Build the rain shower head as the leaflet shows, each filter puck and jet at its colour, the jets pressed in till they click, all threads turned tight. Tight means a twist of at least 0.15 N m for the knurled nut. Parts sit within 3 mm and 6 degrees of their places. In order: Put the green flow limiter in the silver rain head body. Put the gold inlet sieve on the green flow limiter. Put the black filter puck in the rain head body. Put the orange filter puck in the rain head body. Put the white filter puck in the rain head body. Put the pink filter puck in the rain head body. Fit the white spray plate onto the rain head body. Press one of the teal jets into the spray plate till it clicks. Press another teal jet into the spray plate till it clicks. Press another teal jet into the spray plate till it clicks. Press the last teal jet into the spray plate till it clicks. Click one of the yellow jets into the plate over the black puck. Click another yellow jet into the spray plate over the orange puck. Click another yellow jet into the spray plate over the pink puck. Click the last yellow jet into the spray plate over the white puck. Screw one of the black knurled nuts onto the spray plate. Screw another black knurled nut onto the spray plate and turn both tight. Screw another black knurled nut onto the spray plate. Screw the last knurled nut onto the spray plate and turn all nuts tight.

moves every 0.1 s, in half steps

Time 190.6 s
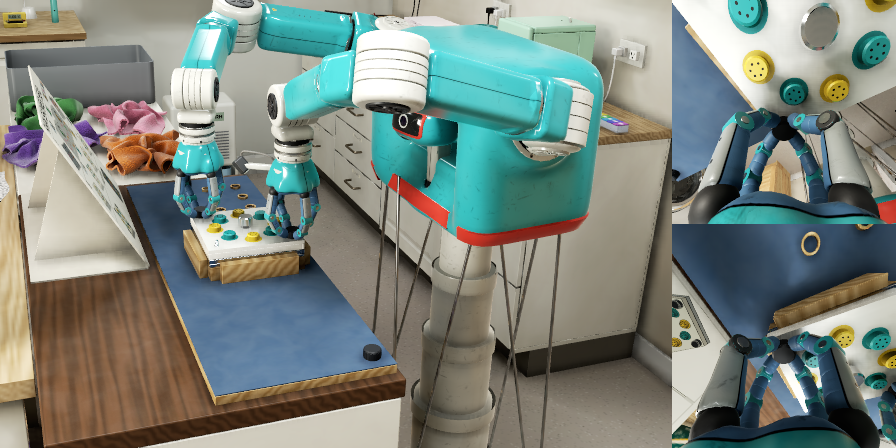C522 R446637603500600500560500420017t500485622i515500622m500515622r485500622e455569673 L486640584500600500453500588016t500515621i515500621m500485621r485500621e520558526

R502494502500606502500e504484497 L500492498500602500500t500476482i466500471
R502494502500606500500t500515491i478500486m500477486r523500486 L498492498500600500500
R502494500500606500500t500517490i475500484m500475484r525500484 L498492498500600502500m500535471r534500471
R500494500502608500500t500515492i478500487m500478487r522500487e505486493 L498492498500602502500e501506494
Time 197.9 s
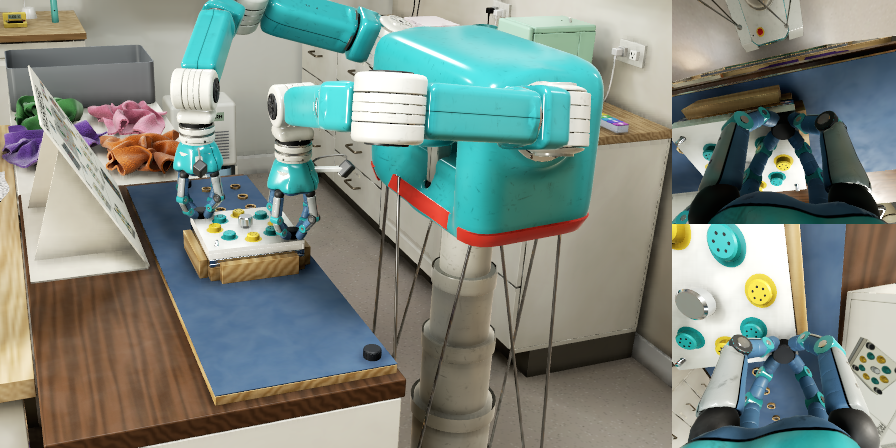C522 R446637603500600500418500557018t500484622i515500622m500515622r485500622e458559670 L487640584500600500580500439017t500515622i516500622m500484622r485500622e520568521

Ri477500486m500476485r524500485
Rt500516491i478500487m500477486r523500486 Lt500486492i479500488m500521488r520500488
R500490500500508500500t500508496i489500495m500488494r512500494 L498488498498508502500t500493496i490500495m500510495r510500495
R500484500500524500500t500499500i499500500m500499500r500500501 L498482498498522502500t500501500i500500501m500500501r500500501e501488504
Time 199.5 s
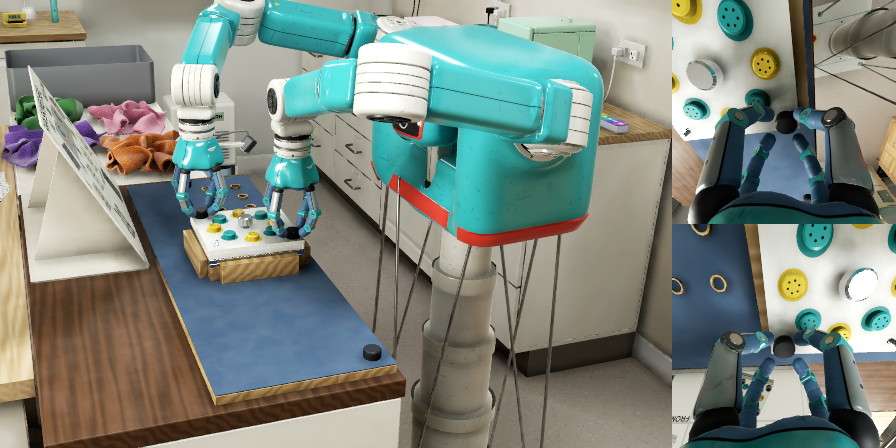C522 R446635603500600500462500408034t500476623i523500623m500524623r477500623e456566673 L486638584499600500549501587033t500524623i523500623m500477623r477500623e520560524

R502498500500396500500 L502498502500402500500
R502496500500396500500 L502496500502400500500
R502498500500396498500e498510502 L502496502502402500500e503480508
R502496500500398498500 L502498502500402500500
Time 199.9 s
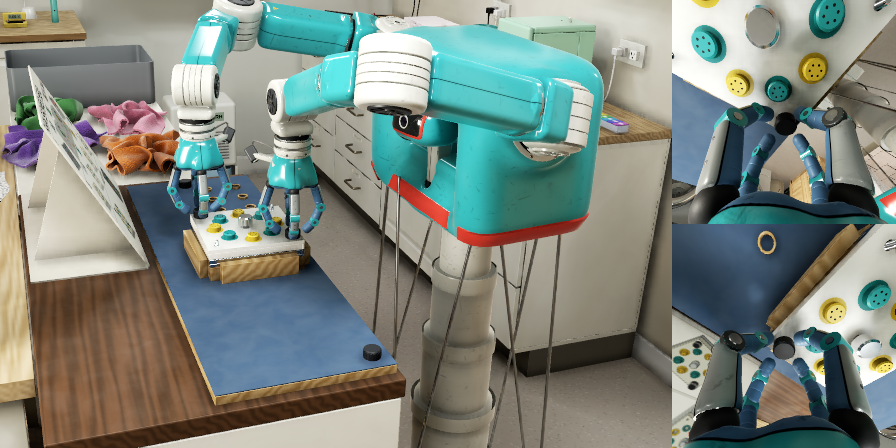C522 R446636603500600500537500407035t500476623i523500623m500524623r476500623e455568674 L486638584500600500478500598034t500524623i524500623m500476623r476500623e521557525

R502496502498398500500 L502498502500402500500
R502498502498398500500e498506500 L502496502500402500500
R502498502500398500500 L502496500500402500500
R502496500500396500500 L502498502500402500500
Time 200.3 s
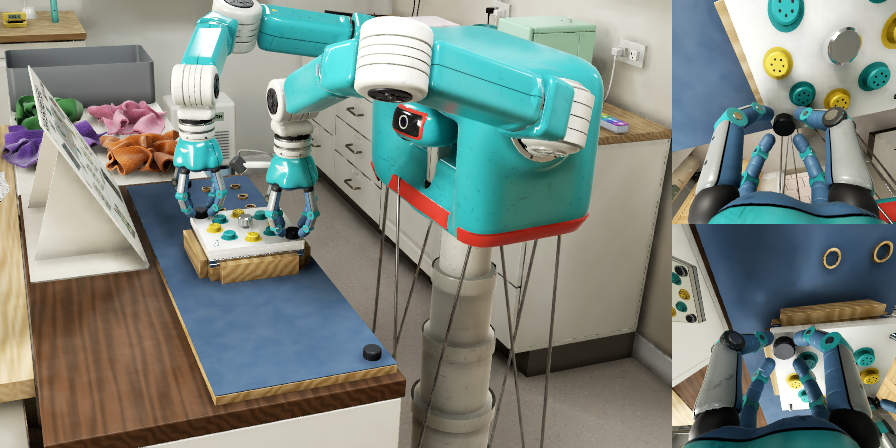C522 R446635603500600500590500457035t500476623i523500623m500524623r476500623e455570674 L486638584500600500419500559034t500524623i524500623m500476623r476500623e521554527

R502498500500396500500 L502498502500402500500
R500496500500398500500e498508500 L502498502500404500500t500499500m500501500r501500500e502478514
R502498502500414498500t500504500i496500500m500496500r504500500 L502498502500418500500t500495500i496500500m500505500r505500500
R502502502498440498500 L502502502500442500500t500495500
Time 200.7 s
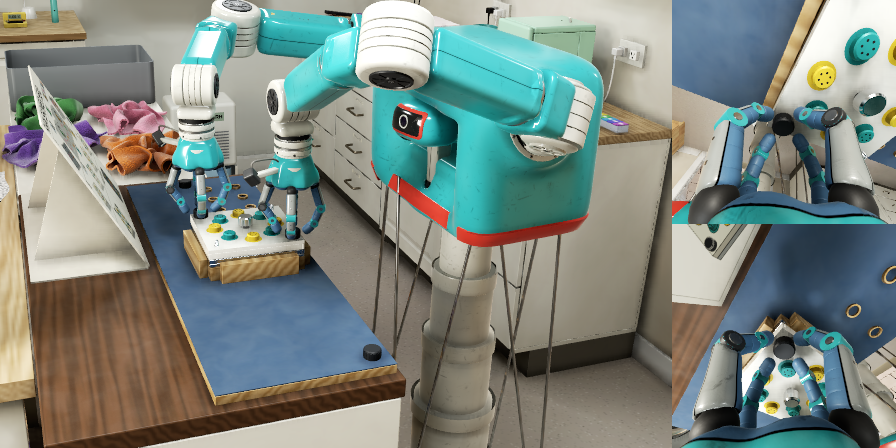C522 R446635603500600500596500528033t500477623i523500623m500523623r477500623e454572674 L486638584500600500400500494031t500522623i523500623m500477623r477500623e521550530

R502506502498456500500t500504500m500495500r504500500 L502506500500456500500t500495500i496500500m500505500r505500500
R500504500500462500500t500504500i496500500m500495500r504500500 L500504500500462500500t500496500i496500500m500504500r504500500
R502500500500500500500t500503499i495500498m500495498r505500498 L502502502500500500500t500499499i499500499m500502499r502500499
R502498500500558502500t500514493i479500489m500479489r521500489e501492496 L502498500500554500500t500493496i490500495m500512494r511500494
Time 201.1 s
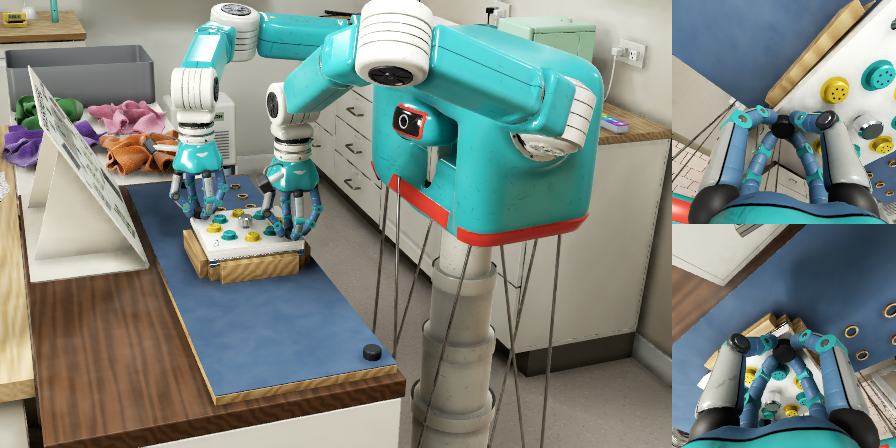C522 R446637603500600500588500547023t500482623i518500623m500518623r482500623e454574675 L486639584500600500403500474023t500517623i519500623m500481624r482500623e521550531

R502498502500594502500t500523485i468500477m500468476r532500477 L500498500500590500500t500488493i482500490m500520489r519500489
R502496500500604500500t500525483i465500473m500465472r536500472e502488498 L500496500500600502500t500484492i478500488m500524486r523500487
R502494500500608500500r534500472 L500494500500602502500t500480488i472500482m500530479r529500480
R502492500502608502500i466500473 L500494500500602502500t500477485i469500477m500534474r532500475
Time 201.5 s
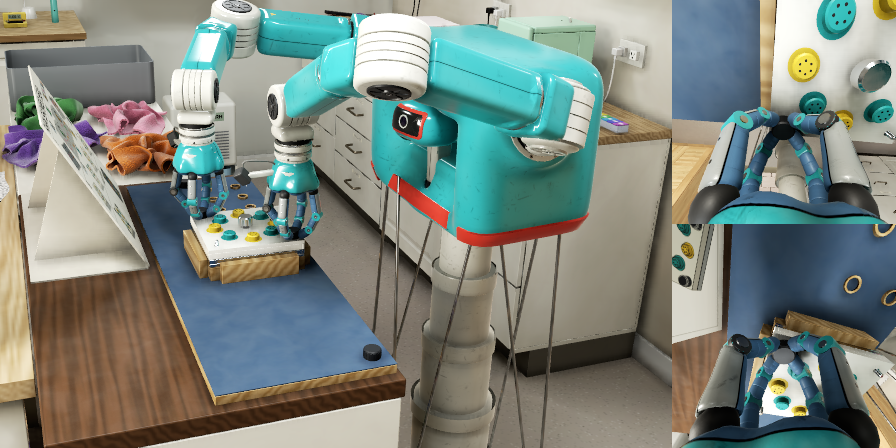C522 R446638603500600500597500475017t500485621i515500621m500515621r485500621e454572674 L486640584500600500410500543017t500515622i516500621m500484622r485500621e520554528

R502492500502606502500e504488497 L500494498500600500500t500478485i470500478m500532475r531500476e499512492
R502492500500606502500e504482497 L500492498498602502500t500480486i472500480m500531477r530500478
R500492502500606502500e502488502 L500492498498602502500t500481487i473500481m500529479r529500480
R500492502500606500500e502488498 L498492498500602502500t500481488i474500482m500529480r528500480
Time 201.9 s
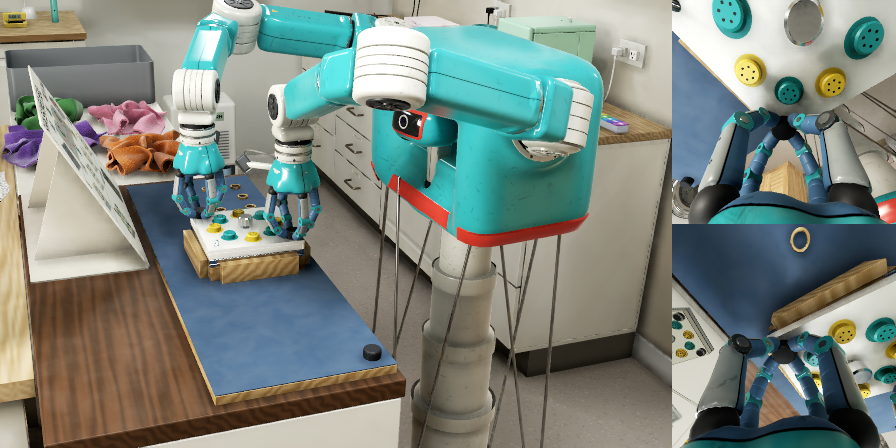C522 R446638603500600500551500414017t500485621i515500621m500515621r485500621e455570674 L487640584500600500464500593017t500515621i515500621m500484622r485500621e520557526

R500492500500606500500e503484495 L498492498500600502500
R500492502500606502500 L498492498498600502500
R500492502500606502500 L498492498498600502500
R500492502502606500500 L498492498500602502500
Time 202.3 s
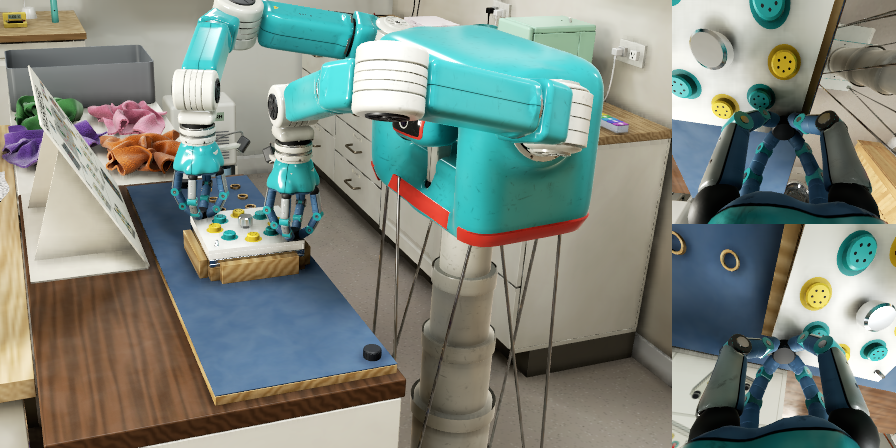C522 R446638603500600500485500401017t500485621i515500621m500515621r485500621e455568673 L487640584500600500528500596017t500515621i515500621m500484622r485500621e520561524

R500492502502606500500e505484491 L498492498500602502500
R500492502500608502500e505480495 L498492498500602502500
R502492502500606502500e505480495 L498492498498600502500
R500492502500606500500 L496492499498602502500
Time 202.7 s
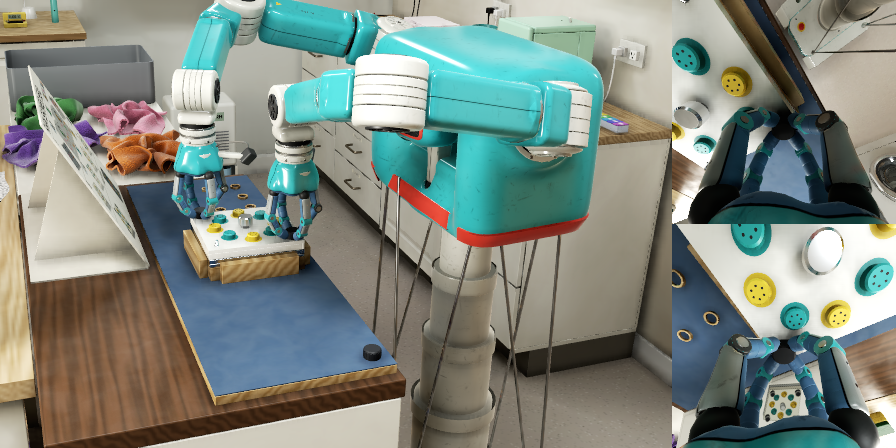C522 R446638603500600500414500450017t500485621i515500621m500515621r485500621e456564672 L487640584500600500590500543017t500515621i516500621m500485622r485500621e520564523

R500492502500606500500 L496492499500602500500
R502492502502608502500 L498492498500602500500e501506496
R502492502502606502500e507480491 L498492498500600502500e502502498
R500492502500606500500e507478493 L498492498498600502500e501504496
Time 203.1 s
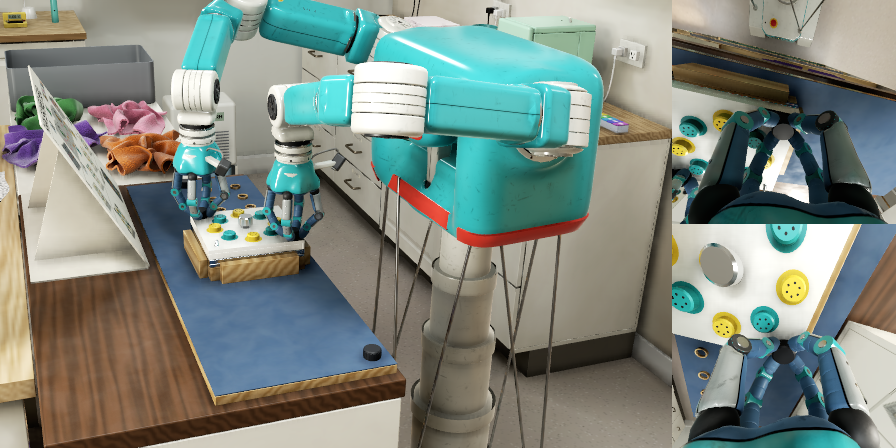C522 R446638603500600500403500525017t500485621i515500621m500515621r485500621e457562671 L487640584500600500595500470017t500515621i516500621m500485622r485500621e520566522

R502492502500580500500 L498492498498576502500m499528480r527500481e500506498
R502492502500538500500 L498492498500536502500e502502498
Lm499528481
Lm499528481
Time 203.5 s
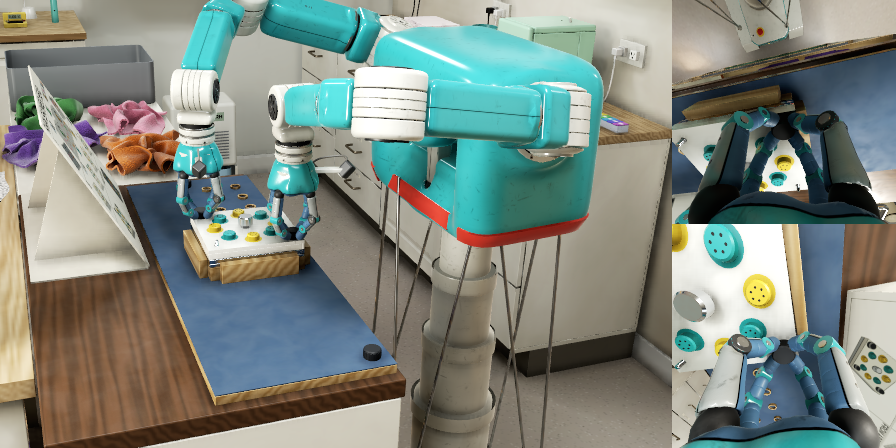C522 R446638603500600500419500558017t500485621i515500621m500515621r485500621e458560670 L487640584500600500579500439017t500515621i516500621m500484622r485500621e520567522

Rt500523485i468500475m500468476r533500475 Lt500482489i474500483m499527482r526500483
R502488500500510500500t500512494i482500490m500483491r518500490 L498488498498508500500t500491495i487500493m500514493r513500493
R502482500500524500500t500499500i499500500m500499500r501500500 L498482498498524500500t500501500i499500500m500501500r500500501
R502482502500498500500t500499500i501500500m500501500r499500500 L498480498500498502500t500502500i501500500m500499500r499500500
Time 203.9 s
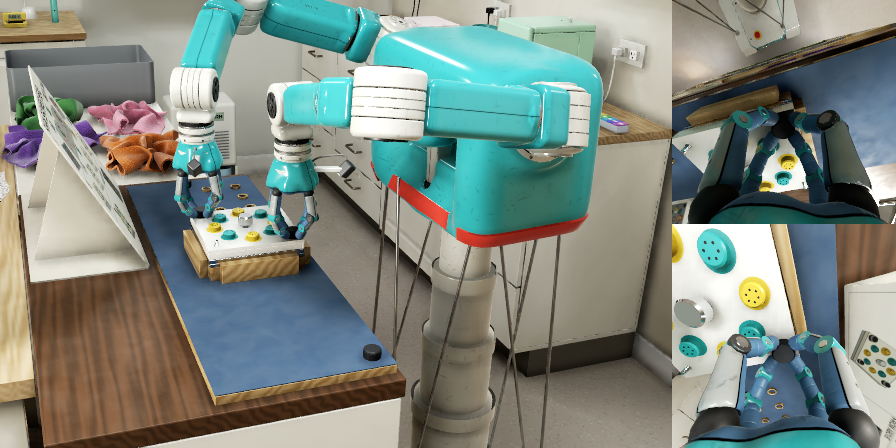C522 R446636603500600500424501565021t500482622i517500622m500516622r483500622e458559670 L486639584500600500574499432021t500517622i518500622m500483623r484500622e520567522

R502486502500446500500t500498499i502500499m500502499r498500499 L498484500500448502500t500502500i502500500m500498500r498500500
R502492502500410500500t500498499i502500499m500502499r498500499e495512505 L500490502500412500500t500502499i501500499m500497499r497500499
R500500502500398500500i504500500m500504500r497500500e495514505 L502496502500402500500i501500499
R500500500500396500500t500497501i505500501m500505501r496500501 L502498500500402500500t500503500i502500500m500496500r496500500
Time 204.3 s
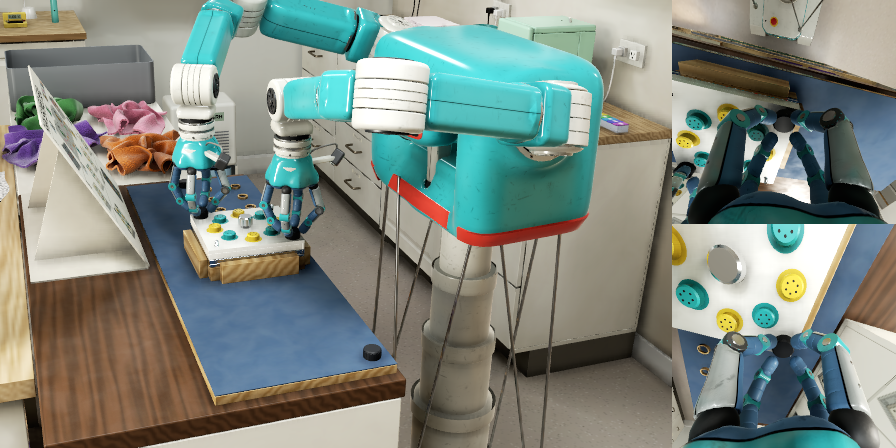C522 R445635603500600500401500515025t500480621i519500621m500519621r481500622e457561671 L486638584500600500598500479025t500519621i520500622m500481622r482500621e520565522

R504498501500396498500t500497501i504500501m500504501r496500501 L502498500500402500500t500503501i503500501m500497501r496500501
R502498502500398498500t500497501i503500501m500503501r496500501e495514505 L502496502500402500500t500503501i503500501m500497501r496500501e503486504
R502498502498398500500t500497501i502500501m500502501 L502496502502402500500t500503501r497500501
R502496500498398500500m500502501 L502496502502402502500
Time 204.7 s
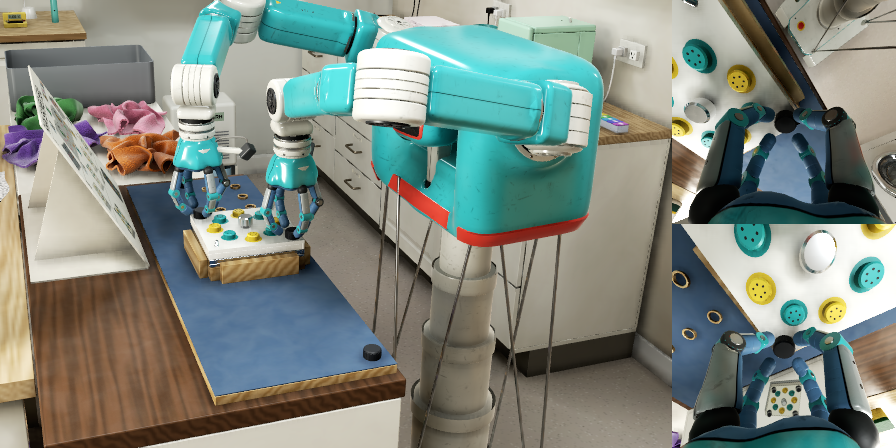C522 R446635603500600500424500435033t500477623i523500623m500523623r477500623e456564673 L486638584500600500582500557032t500523623i523500623m500477623r477500622e520562523

R502496500500398500500e496512503 L502498500500402500500r498500501e501484508
R502498500500398500500i501500500 L502498502500402500500i501500500m500499500
R502498502500396500500 L502496502500402500500
R502498502500398498500e498508500 L502496502500404500500
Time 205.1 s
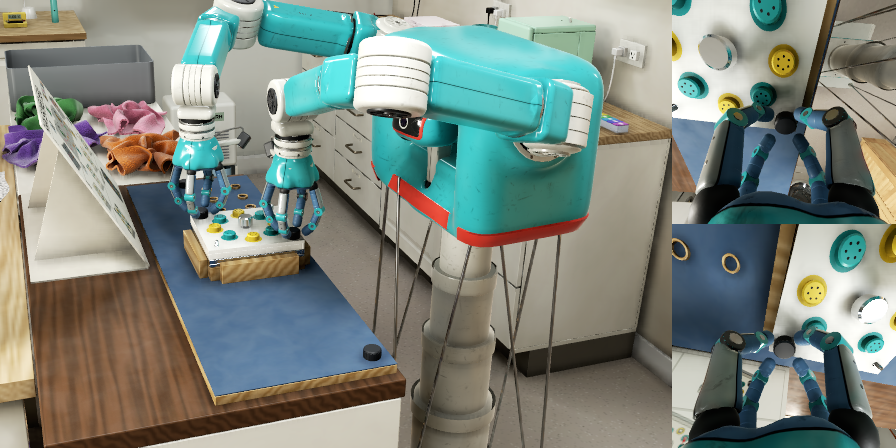C522 R446636603500600500490500401034t500476623i524500623m500524623r476500623e455567674 L486638584500600500523500597034t500524623i524500623m500476623r476500623e520559524

R502498500500398498500 L500498502500404500500
R502496500500396500500 L502498502500402500500
R502496502500396500500 L502498500500402500500e503480508
R502496500498398500500 L502496500500402500500
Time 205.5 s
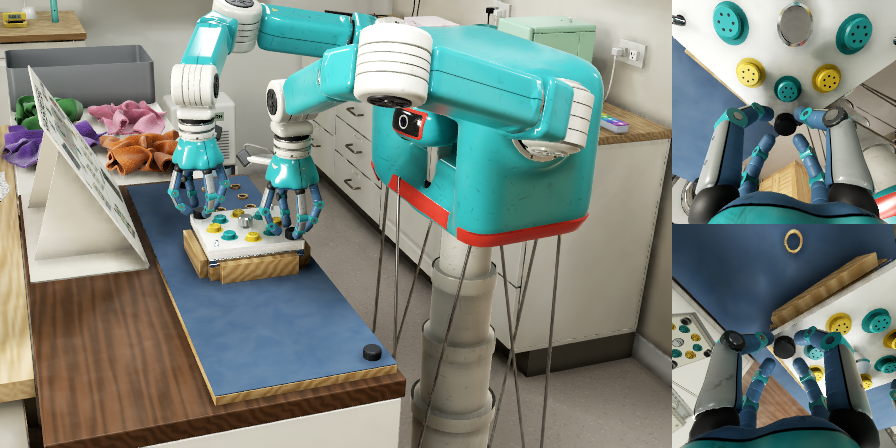C522 R446635603500600500561500421034t500476623i524500623m500524623r476500623e455569674 L486638584500600500453500588034t500524623i524500623m500476623r476500623e521556526

R502498502498398498500e498506500 L502496502500402500500
R502498502500398500500 L502498502500402500500
R502496500500396500500 L502498502500402500500
R502496500500396500500 L502498502500402500500
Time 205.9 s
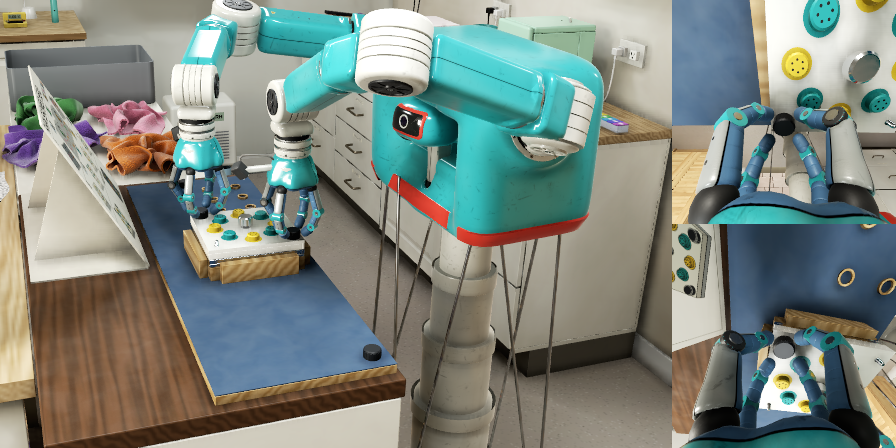C522 R446635603500600500599500485034t500476623i524500623m500524623r476500623e454571674 L486638584500600500406500535034t500524623i524500623m500476623r476500623e521552528

R502498502498398498500m500499500 L502496502500402500500r501500500e504476514
R502500500498414498500t500504500i496500500m500495500r504500500 L502500502500418500500t500496501i496500501m500504501r505500500
R502502502500440500500 L502502502500442500500
R502504500500456500500t500504500i496500500m500495500e500502500 L502504502500456500500t500495500i495500500m500505500r505500500
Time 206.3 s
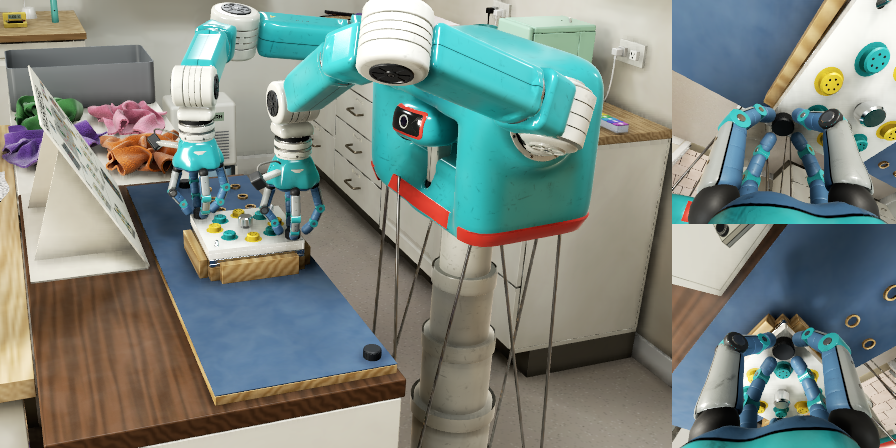C522 R446636603500600500592500540027t500479623i521500623m500520623r479500623e454574675 L486638584500600500402500482028t500520624i521500624m500479624r480500623e521549531

R502506500500462500500t500504500i495500500m500495500r504500500 L500504500500462500500t500495500i494500500m500506500r505500500
R502502502500472500500t500504500i495500500r504500500 L500502502500472502500t500490496i486500494m500514494r514500494
R502500502t500499500i499500500m500498499r501500500 Lt500480488i472500482m500529482r528500482
Rt500513493i481500489m500479488r519500490 L502498500500498500500t500480488i470500480m500530480r528500481
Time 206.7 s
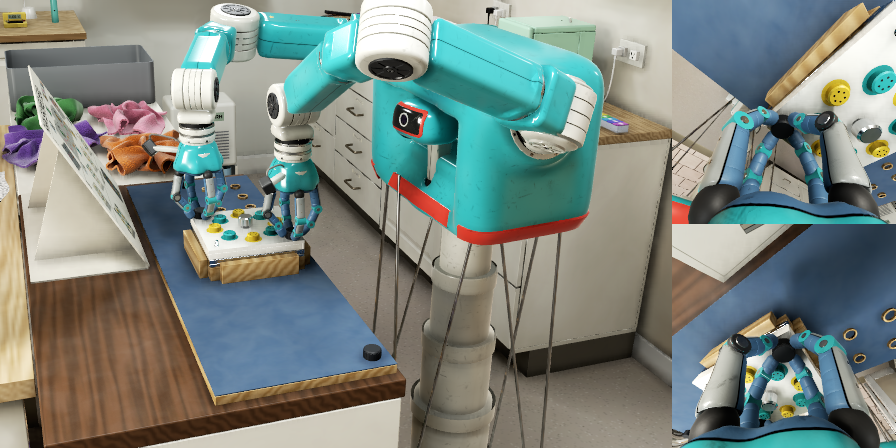C522 R446637603500600500584499554022t500482623i518500623m500517623r482500623e454574674 L486639584499600500406499466018t500514622i517500623m500483623r485500622e521548532

Rt500524484i467500475m500466474r532500476 Lt500488493i479500488m500521488r518500489
Rt500527482i464500471m500463469r535500471 Lt500490495i480500489m500520489r516500491
Rt500520488i472500481m500470479r528500481 L504496499t500488493i477500486m500524486r519500488
R502492500t500519489i473500482m500471480r527500482 Lt500485491i474500483m500527483r523500485
R502490500 Lt500484490i472500482m500528481r524500484
hold
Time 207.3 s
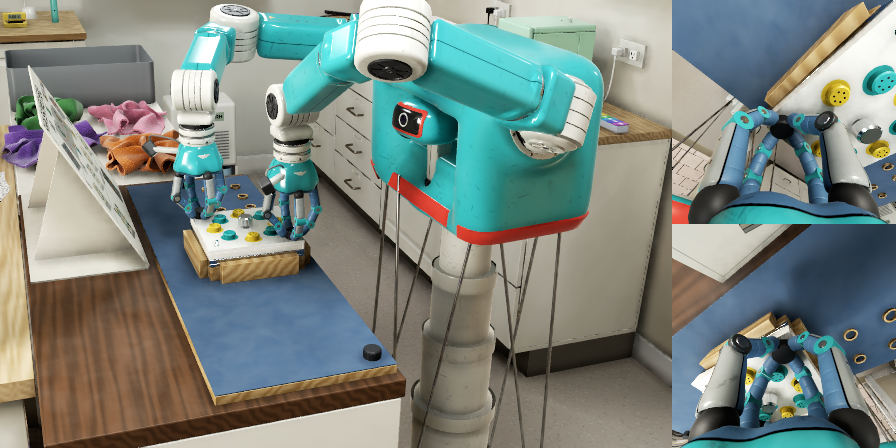C522 R446637603501600500584499554017t500484622i515500621m500515622r485500621e454575674 L486639584500600500406500466018t500514622i517500622m500483623r486500622e521548532

R502490500t500520488i472500480m500470478r528500480
Rt500523485i469500476m500467474r531500476 Lt500484490i471499481m501529481r525499484
Rt500525483i466500473m500464470r534500473 Lt500483490i471499480m501530480r525499483
R502490500498510502500t500526482i465500471m500463468r535500471 L504496499500510500500i470499480m501530480
R502490500500548502500 L504496499500546500500i470499480m501529480r525499483
R502492500500586500500t500525482i466500472m500464469e502490498 L504496499500582502500i471499480m501529480r525499483
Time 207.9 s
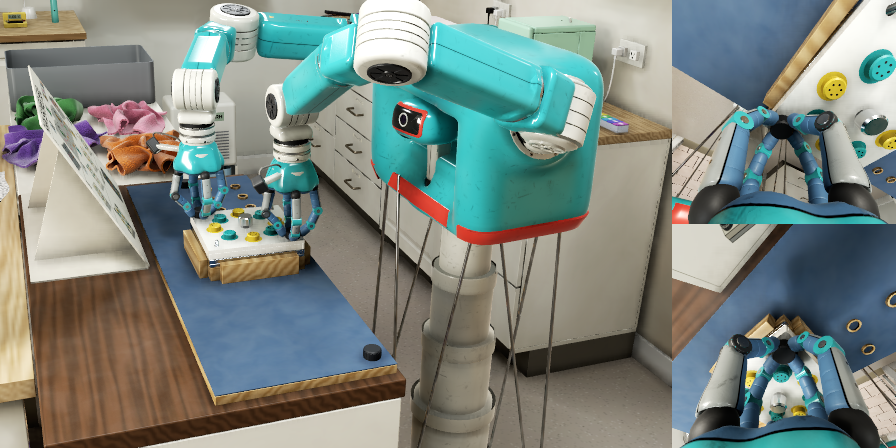C522 R446637603500600500594500533017t500485621i515500621m500515622r485500621e454574674 L486640584500600500401500487018t500514622i517500622m500483623r486500622e521549531

R502492500500604500500e502488500 L502496500500600502500
R502492502500606502500i466500473m500464470r534500473e502486500 L502496498498602500500t500484490i471499481m501529481r524499484
R502492502500606502500e501488496 L502496498498602502500
R500492502500606502500e502488498 L501496496500604502500i471499480m501529480r524499483
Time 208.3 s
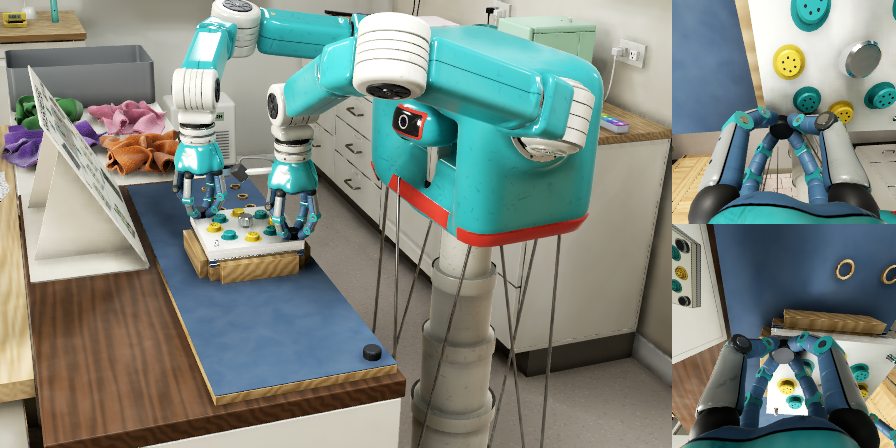C522 R446637603500600500590500457017t500485621i515500621m500515622r485500621e454572674 L486640584500600500419500558018t500514621i517500622m500483623r486500622e520554529

R500492502500606500500e501488496 L499496496500604500500i471499480m501529480r524499483
R500492502502608500500 L499496496498602500500i471499480m501529480r525499483
R500494502502608500500i466500472m500464469r534500472 L497496496498602502500i471499480m502530480r525499483
R500494502500606502500 L497496494500602502500i470499480m502530480r525498483e501514490
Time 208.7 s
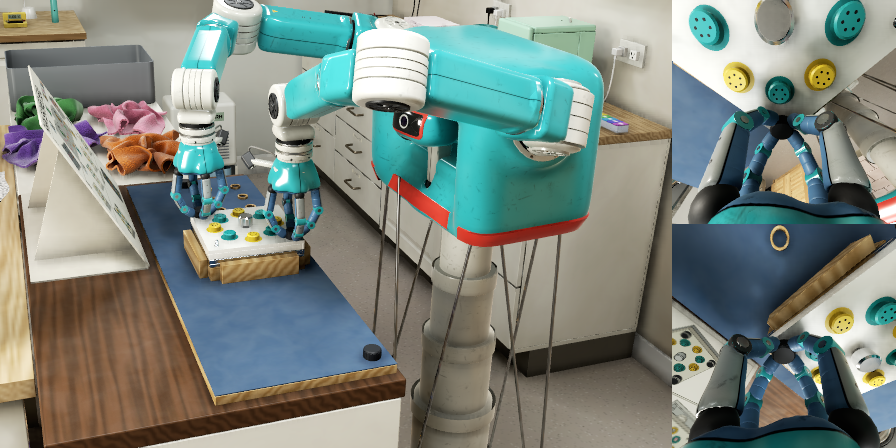C522 R446637603500600500533500406017t500485621i515500621m500515622r485500621e455570674 L487640584500600500480500598018t500514621i517500622m500483623r486500622e520558526

R500494502500606502500 L495496495500602502500i470498480m502530480r525498483
R500494502502608500500e503486495 L495496497500604502500i470498480m502530480r525498483
R500494502502608500500 L495494497500602502500i471498480m502530480r525498483
R500494502502606500500 L493494497498602502500i471498480m502530480r525498483
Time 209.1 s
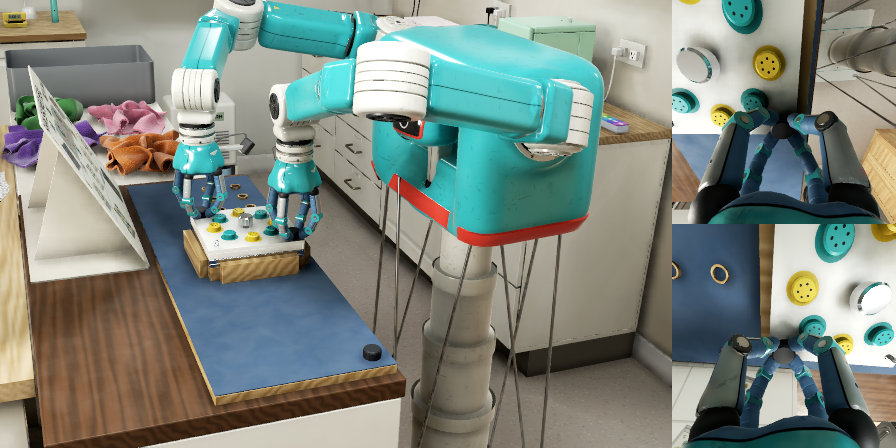C522 R446637603500600500457500410017t500485621i515500621m500515622r485500621e455568673 L487640584500600500552500585018t500515622i517500622m500483622r485500622e520561524

R500494502500608500500e505480495 L493496497498604500500i471498480m502530479r526498483
R502494502500602502500 L496494499500598500500t500481489i471498480m502529480r527498482
R502496500500468500500m500463468r535501471 L502496502500470502500t500480487i471498479m502529479r528498480
Li471498479m502529479r528498480
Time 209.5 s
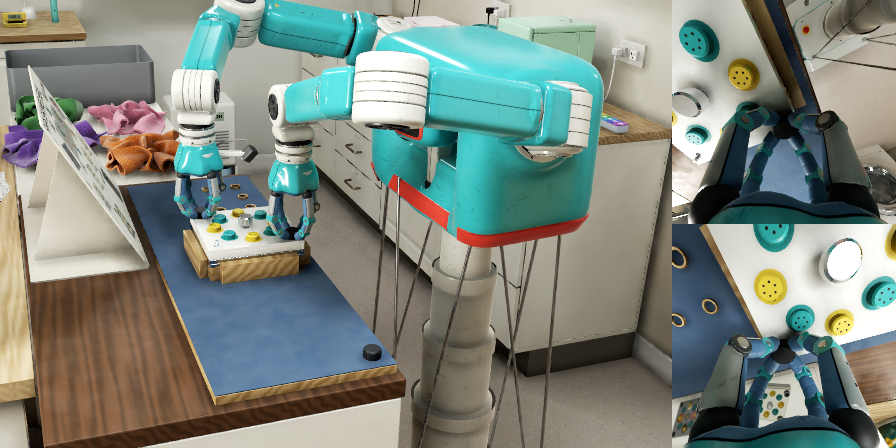C522 R446638603500600500430500429017t500485621i515500621m500514622r485500621e456566673 L487640584500600500577500564017t500515622i516500622m500484622r485500622e520563523

Li470498479m502529479r528498480
Li470498479m502529479r528498480
L502496500500498500500i470498479m502529479r528498480
R505490503t500516490i477500485m500475483r523500485 L502496500500504500500t500478486i468499477m502531477r530499478
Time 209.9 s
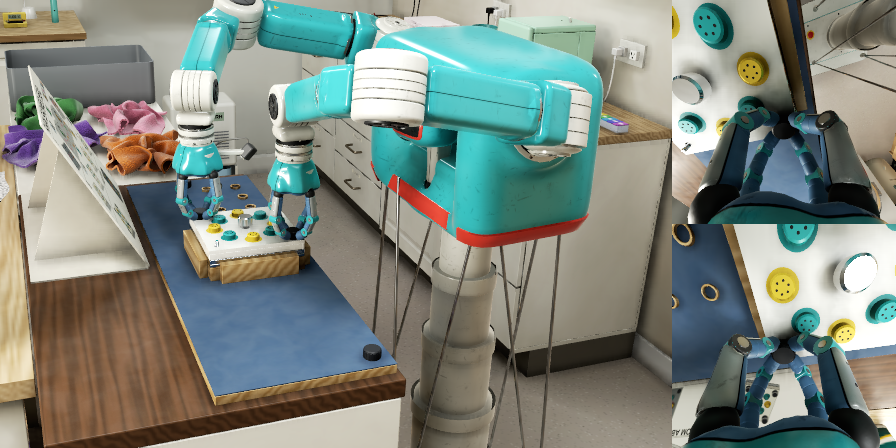C522 R445638603500600500443500418017t500485621i515500621m500514622r485500621e455567673 L487640584500600500565500576017t500515622i516500622m500484622r485500622e520562524

R507480505t500503499i495500498m500495498r505500498 L502496500500516500500i468499476m502531476r531499477
R507476505t500499500i501500500m500501500r499500500 L502496498500528500500i468499476m502531476r531499477
R507480503t500498500i502500500m500502500r498500500 L502496500500532500500i468499477m502531477r531499478e500498500
Rt500497499i502500499m500502499r497500499 L502496500500534500500i469499477m502531477r530499477
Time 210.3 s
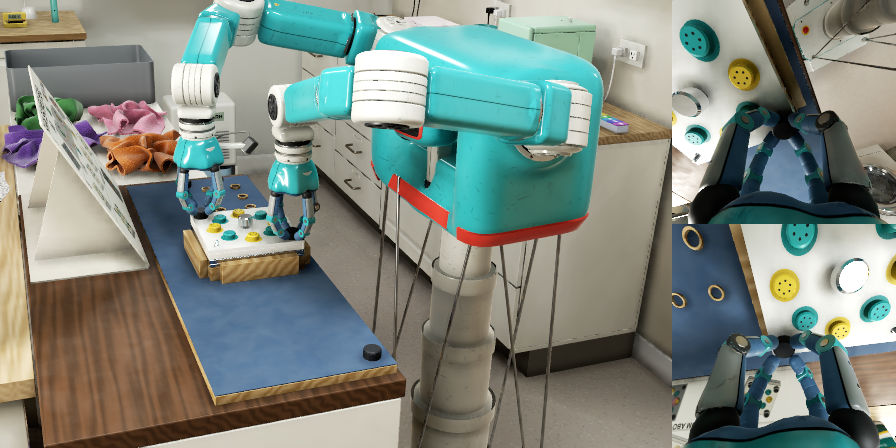C522 R446635603500600500443500418022t500482622i518500622m500517622r483500622e456566673 L487640584500600500579500561017t500515622i516500622m500485622r485500622e520563523

Ri503500500m500503500r497500500 L502496500500536500500i469499477m502531478r530499478
Rt500496501i504500501m500505501r495500501 L502496500500534500500i469499477m502530478r530499478
R502496500i504500501m500505501 L502498500500490500500i469499477m502530478r530499478
Rt500497501r496500501 Li469499477m502530478r530499478
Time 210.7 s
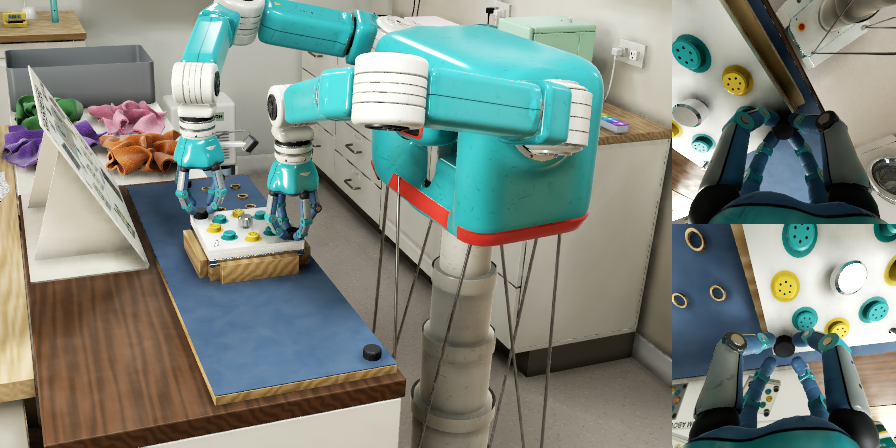C522 R446634603500600500444500417031t500478622i522500623m500522623r479500622e456565673 L487640584501600500582500557017t500515622i516500622m500485622r485500622e520563523

Rt500498501i502500500m500503500 Li469499477m502530478r530499478
Ri502500500 Li469499477m502531478r530499478
Li469499477m502531478r530499478
R502494500 L502496500t500486492i479499488m501520488r520499488
R502488502 Lt500498499i496500499m500504499r504500499
R502482502 L502492500500500502500t500501500i501500500m500499500r499500500
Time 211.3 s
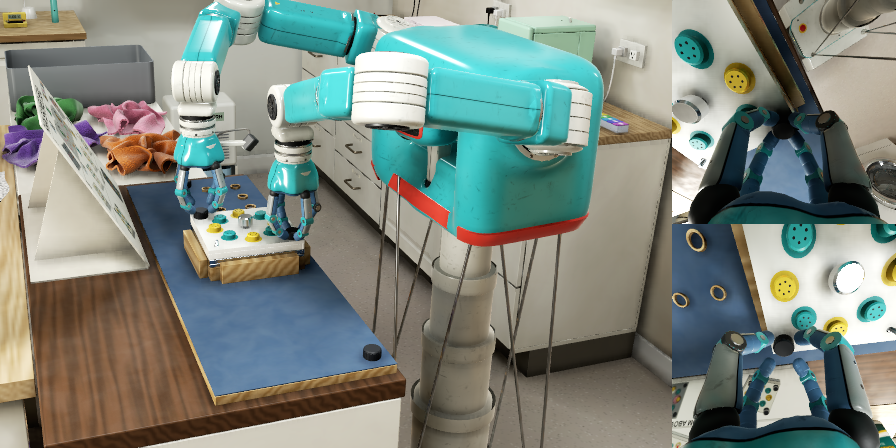C522 R446634603500600500444500417034t500476623i524500623m500524623r477500623e456565673 L487640584501600500582499557019t500516622i517500622m500484622r485500622e520563523

R502484500500500502500 L502490500t500502500i502500500m500498500r498500500
R499486510500496502500t500498500i502500500m500502500r498500500 L502482502t500503499i502500499m500497499r497500499
R493486535500482500500 L502466502t500503499i502500499m500497499r497500499
R486484561500470500500m500501500 L502462502500482500500i502500499r497500500
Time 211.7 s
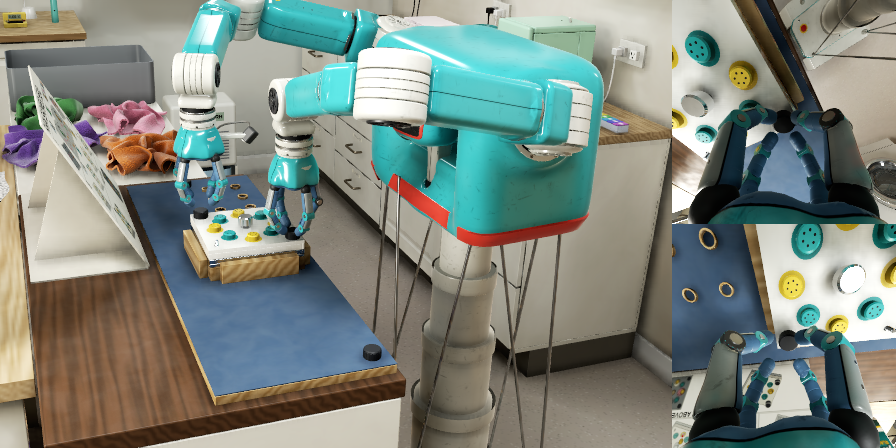C522 R445631606500600500448500414037t500475623i525500623m500525623r476500623e455563677 L487636584500600500582500557025t500520622i520500622m500481622r482500622e521561523

R483490577500466500500 L502478502500440500500t500503501i503500501m500497501r496500501
R480496584500466500500e497494579 L502492502500404500500i503500501m500497501r496500501e501478510
R480500584500466500500e501496579 L502498502500390500500t500502501m500497501e502476512
R480502586500466500500e503502578 L507494491500400500500t500503501i503500501m500496501r496500501
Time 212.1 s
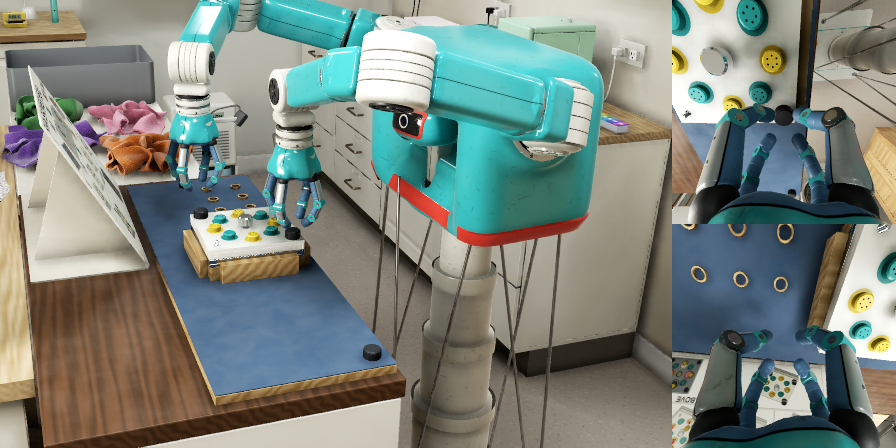C522 R441630623499600500472499404038t500474623i526500623m500526623r475500623e455562693 L487634584499600500535500594031t500522623i523500623m500478622r478500622e521557524

R482504585500466498500e507504576 L519488463500428500500
R480504586500466498500 L529486435500452500500
R482506583500466500500 L539492418500462500500t500501500
R480508586500466500500 L541498407500464500500i501500500
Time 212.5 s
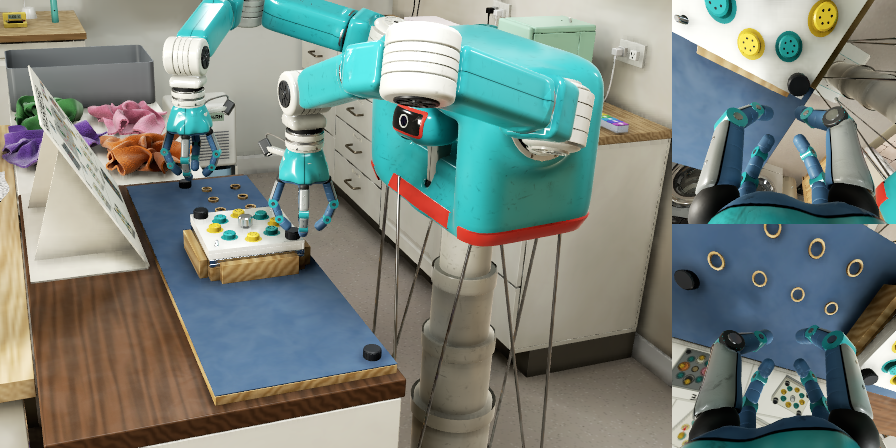C522 R437632639500600499493499400038t500474623i526500623m500526623r475500623e457564710 L491632574500600500496500600036t500525623i525500623m500475623r475500623e530553515

R480508586502466500500 L541502405500464500500
R482508583502466500500t500502500i499500500m500499500r501500500 L541504407500464500500e575494443
R480510584500466500500t500508497i489500496m500489496r510500496 L541506407500464500500
R479514582500466500500t500502500i498500500m500498500r501500500 L541508407498464500500
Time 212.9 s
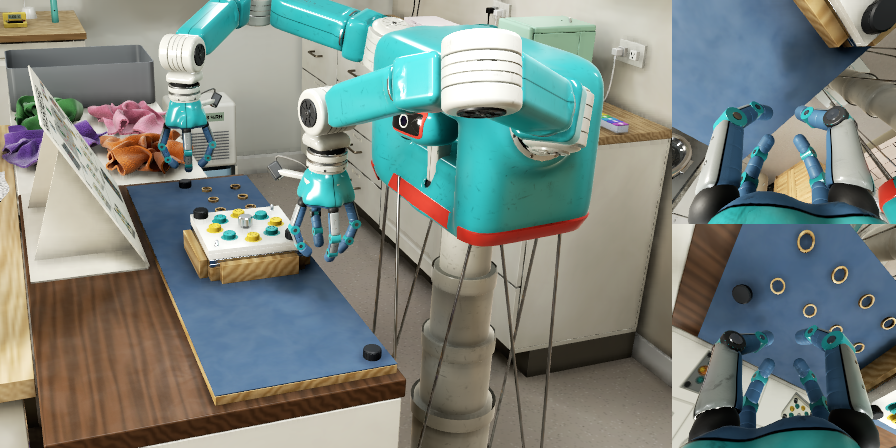C522 R431635660500600500522500402032t500477623i523500622m500523622r477500622e462565724 L501633551499600500466499594037t500525623i525500623m500475623r475500623e547552501

R483514575500466500500t500499501m500501501r499500501e525502547 L543510407498464498500
R485514567500466500500e524498539 L541510407500464500500t500498499i497500499m500503499r503500499
R489512552500466500500 L541512407500464500500t500494498i490500497m500509497r509500497
R493510535500470500500t500499500 L541514409500464500500t500498499i497500499m500503499r503500499
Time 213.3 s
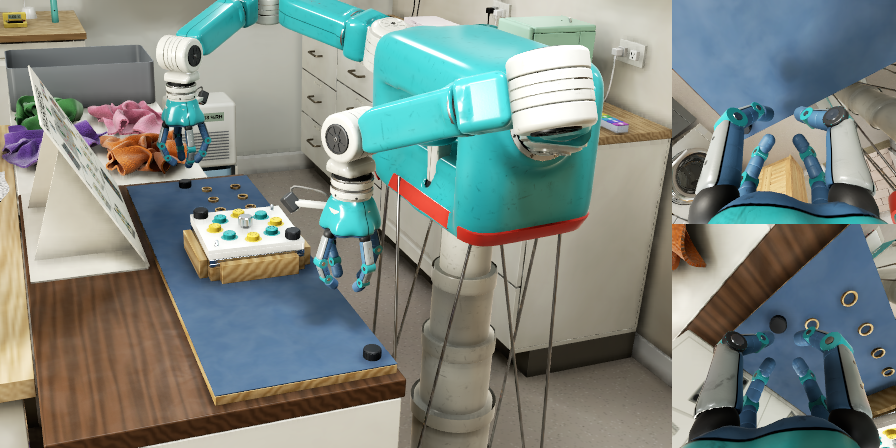C522 R428638674500600500546500411034t500477623i523500623m500523623r477500623e466566733 L510636531499600500442499581032t500523622i522500622m500478622r478500622e565555492

R496504517 L538516414500462500500t500501501i502500501m500499501r498500501
L532516427500462500500
L524516442498464500500
L517512461498470498500i501500500e524502497
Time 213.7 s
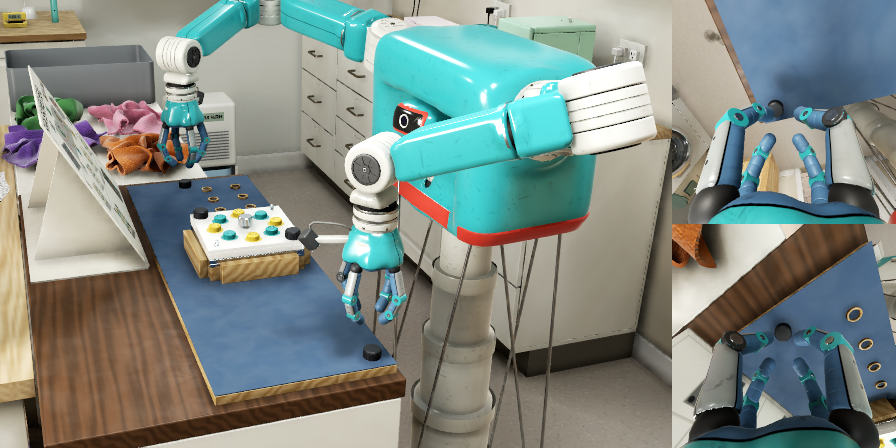C522 R427639676500600500552500415034t500476623i523500623m500524623r477500623e467566734 L517640515499600500422499562033t500524623i524500623m500477623r477500623e579558489

L510504482500484498500m500499500e508496501
L503498495500494500500
hold
hold
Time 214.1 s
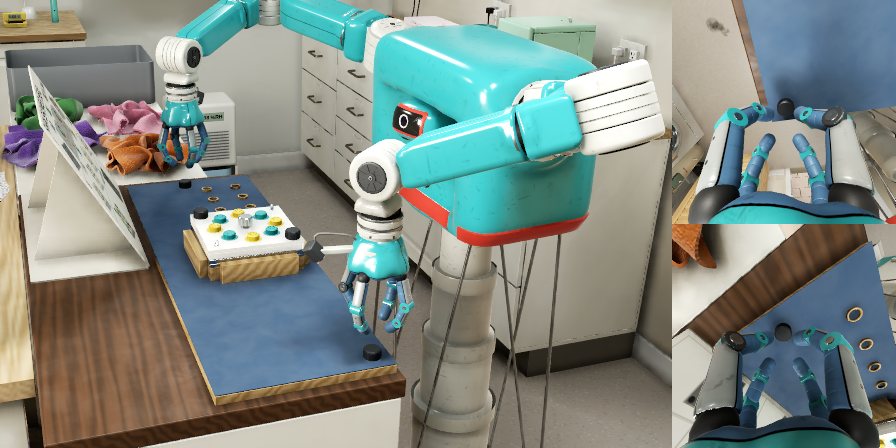C522 R427639676500600500552500415034t500476623i523500623m500524623r477500623e467567734 L518641513500600500417500556034t500524623i524500623m500476623r476500623e580558489

hold
R500498502
R500500502
R500502502
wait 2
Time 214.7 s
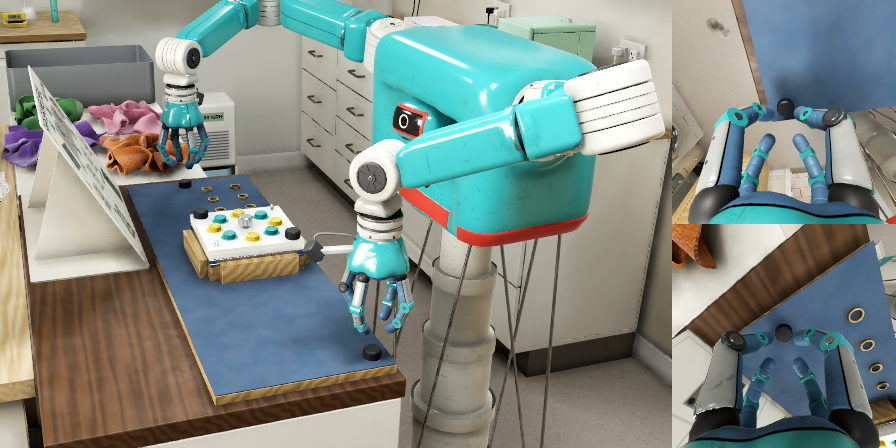C522 R427640676500600500552500415034t500476623i523500623m500524623r477500623e467567734 L518641513500600500417500556034t500524623i524500623m500476623r476500623e580558489

hold
R502524500 L500526502
R502550500 L500552502
R502552500 L500552500
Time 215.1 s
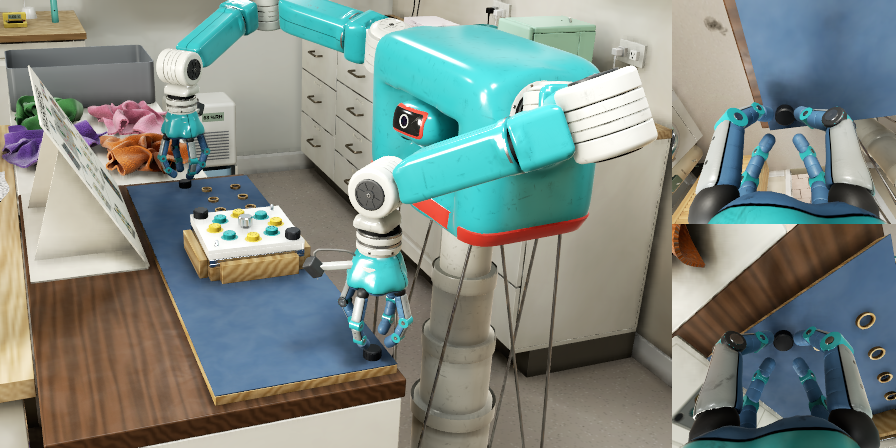C522 R427647676500600500552500415034t500476623i524500623m500524623r477500623e466569733 L518648513500600500417500556034t500524623i524500623m500476623r476500623e578560489

R502534500t500505500i497500500m500496500r503500500 L500534500t500496500i496500500m500504500r504500500
R502518500i496500500m500495500r504500500 L502518502t500495500m500505500r505500500
R502508502t500506500i496500500m500495500r504500500 L502508502t500495500i495500500m500505500r505500500
Ri496500500m500495500r504500500 Lt500496500i495500500m500505500r505500500
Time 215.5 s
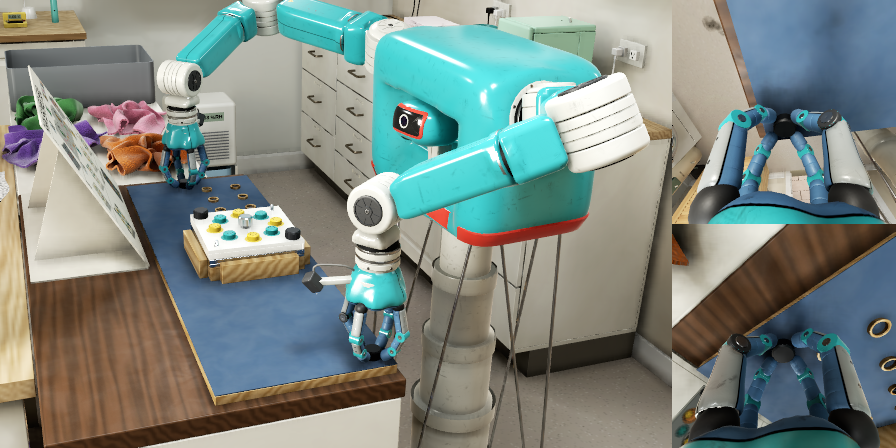C522 R427651676500600500552500414024t500482623i520500623m500519623r480500623e465572732 L518652513500600500417500556025t500519623i520500623m500481623r481500623e576562488

Rt500504499i496500499m500495499r504500499 L502496500t500492496i488500495m500512495r512500495
R502482500t500512494i484500492m500483491r517500492 L502482500t500498500i498500500m500502500r502500500
R504468497500496500500t500519489i475500485m500473483r526500484 L499470504500498500500t500491496i488500494m500512494r512500494
R517464479500484500500r524500485 L483466521500486500500t500483491i477500487m500524486r524500486
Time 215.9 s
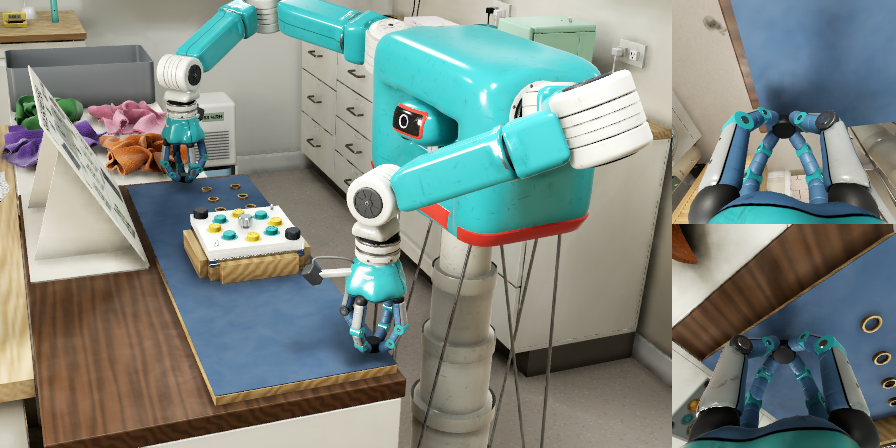C522 R427647676500600500554500416018t500485622i515500621m500516622r484500622e465570733 L517649514500600500416500555019t500516623i516500622m500484622r484500623e577561488

R534468459500472500500t500514492i482500490m500480488r519500489 L465468537500474500500t500481488i473500482m500528481r528500481
R544470441500466500500t500511495i487500494m500484492r514500493e489486477 L451472550500466500500t500484491i478500487m500523486r523500486
R551472434500466500500t500511494i486500493e486482470 L443474557500464500500t500486492i480500488m500520488r520500488
R556472429500466500500r515500492 L440474561500464502500t500487493i481500489m500519489r519500489
